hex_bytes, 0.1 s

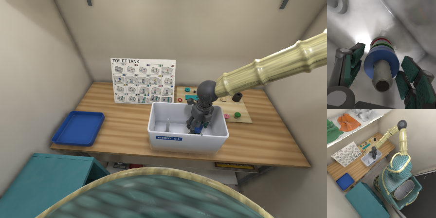R 172 575 387, 0 100 0, 91 0 41, 68. Base. Camera 704, 0 75 66, 100 0 0

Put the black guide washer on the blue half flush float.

7FD80875380080080064B800800800
